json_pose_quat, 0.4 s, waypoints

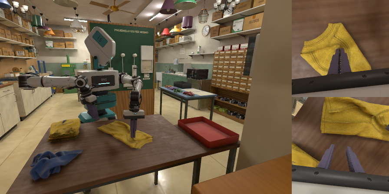R 391 -184 941, -3 26 -97, 99 14 1, 39. L 599 -27 841, 5 -11 -99, -36 -93 9, 3. Base. Camera 1298 -511 1306, -74 63 -24, 64 76 0
{"right": {"position": [0.391, -0.184, 0.941], "rotation": [0.096, -0.652, -0.747, -0.087], "gripper": 0.039}, "left": {"position": [0.599, -0.027, 0.841], "rotation": [0.051, 0.982, -0.179, 0.034], "gripper": 0.003}, "base": [0.000, 0.000, 0.000]}

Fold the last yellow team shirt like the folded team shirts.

{"left": {"position": [0.601, -0.038, 0.830], "rotation": [0.052, 0.980, -0.187, 0.034], "gripper": 0.015}}
